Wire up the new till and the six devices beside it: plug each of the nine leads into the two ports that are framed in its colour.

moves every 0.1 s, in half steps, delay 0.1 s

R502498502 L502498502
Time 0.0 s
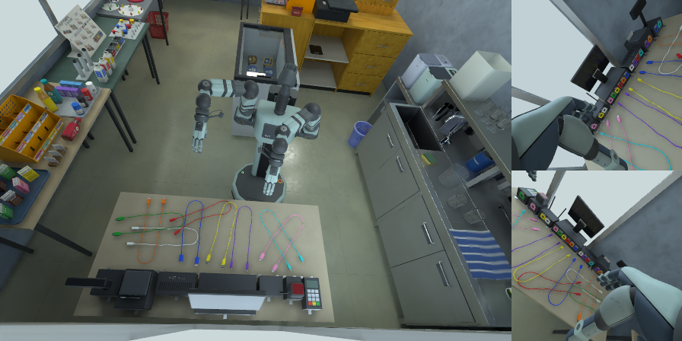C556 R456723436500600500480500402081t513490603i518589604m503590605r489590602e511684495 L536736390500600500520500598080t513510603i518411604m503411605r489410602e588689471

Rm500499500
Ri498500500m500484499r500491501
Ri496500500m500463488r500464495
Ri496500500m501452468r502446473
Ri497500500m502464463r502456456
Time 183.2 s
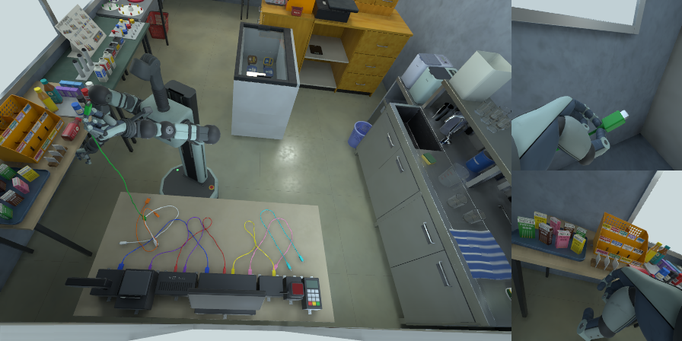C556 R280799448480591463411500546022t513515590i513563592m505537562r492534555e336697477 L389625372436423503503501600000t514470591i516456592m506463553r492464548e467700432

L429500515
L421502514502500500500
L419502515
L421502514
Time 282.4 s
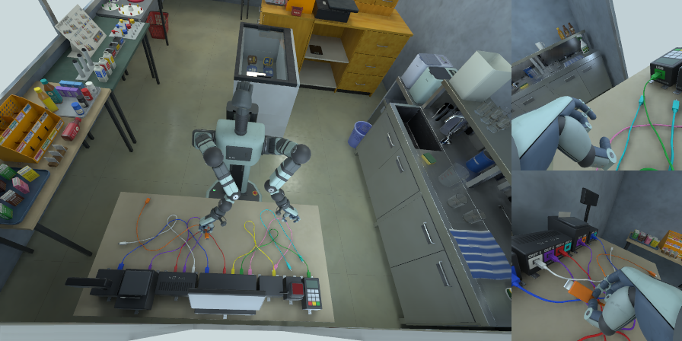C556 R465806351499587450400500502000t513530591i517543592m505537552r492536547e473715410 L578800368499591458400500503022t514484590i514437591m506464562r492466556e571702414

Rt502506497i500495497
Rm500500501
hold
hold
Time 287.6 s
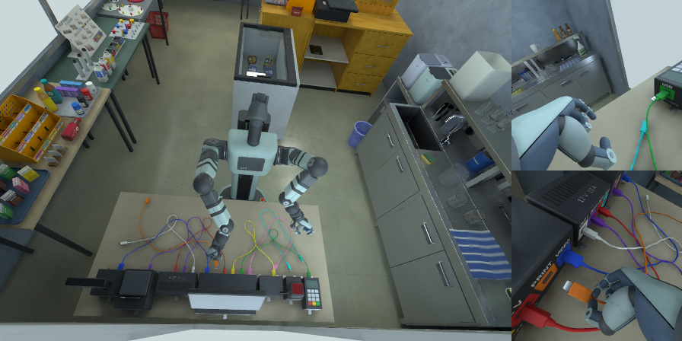C556 R481823322537584461413546518000t514530591i517543592m505537553r492536547e463728382 L595800351499591458400500503022t514484590i514437591m506464562r492466556e588702397

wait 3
R500498502
hold
hold
R500500498502498500500
R499500494506498501500
R498502490510498500500
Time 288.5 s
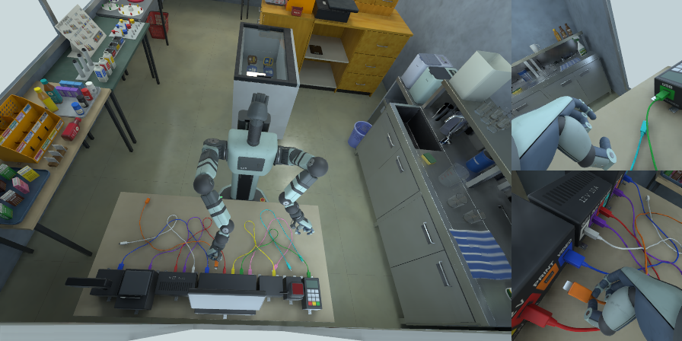C556 R481824321537585463413546519000t514530591i517543592m505537553r492536547e465729382 L595800351499591458400500503022t514484590i514437591m506464562r492466556e588702397

R499502486512498498500
R499502486510498498500
R500500488
R498498492
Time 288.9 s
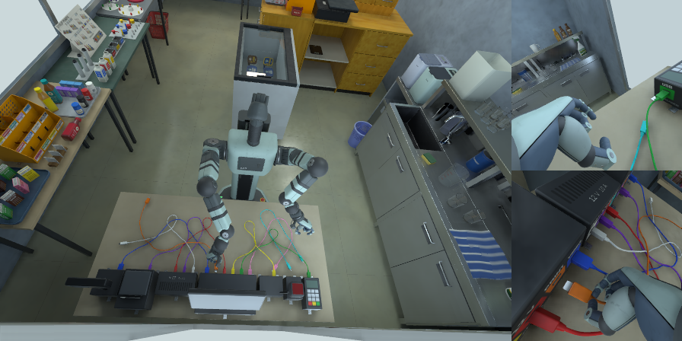C556 R481824318538587469413545521000t514530591i517543592m505537553r492536547e468732381 L595800351499591458400500503022t514484590i514437591m506464562r492466556e588702397

R497498496500500500500
hold
hold
R500498502
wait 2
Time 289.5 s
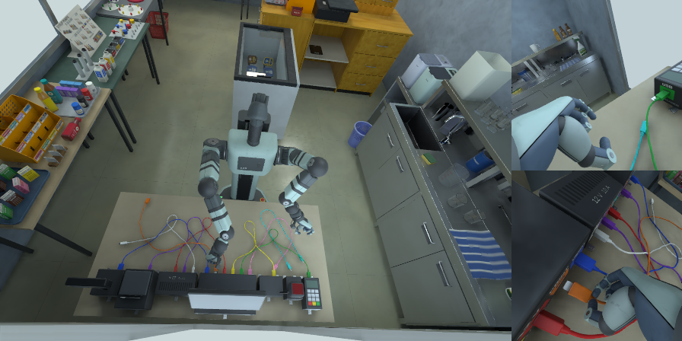C556 R481824317538587469413545521000t514530591i517543592m505537553r492536547e468733381 L595800351499591458400500503022t514484590i514437591m506464562r492466556e588702397

hold
R498498502501500494500
R498498500500500490500
R497498496500500492500
R499500494
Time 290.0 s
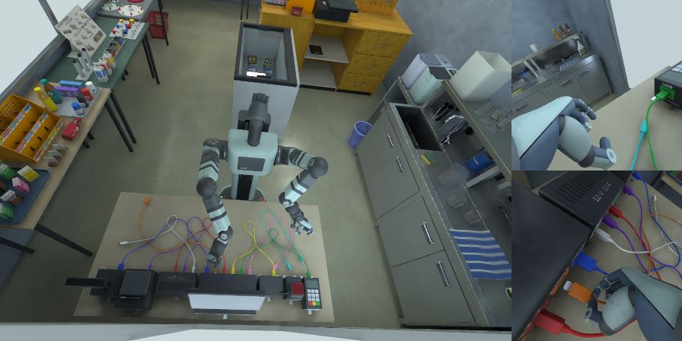C556 R481824317542585470415549521000t514530591i517543592m505537553r492536547e466733381 L595800351499591458400500503022t514484590i514437591m506464562r492466556e588702397

R500500492
R500500492498500500500
R499498496488500502500
R498494498478500504500t502507497i501494497
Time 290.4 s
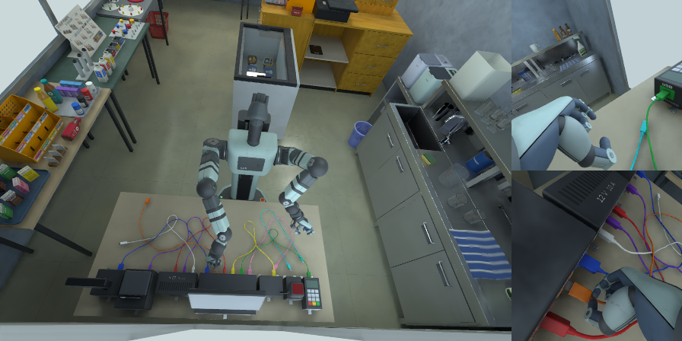C556 R481824315542585469416550520000t513530591i517544592m505537553r492536547e466733380 L595800351499591458400500503022t514484590i514437591m506464562r492466556e588702397

R497492496475500505500t502508496i501493496
R501492496474500503500t502509496i500492495
R501492496482500502500t502510495i499491494
R500492492492498502500t501511495i497490493m500500499
